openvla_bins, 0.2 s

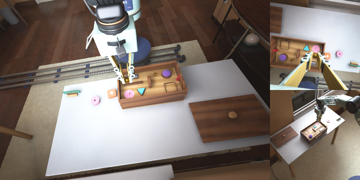R -37 -55 561, 10 54 84, -99 14 2, 20. Camera 1363, -10 -53 -84

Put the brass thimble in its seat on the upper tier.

159 109 138 128 128 128 16
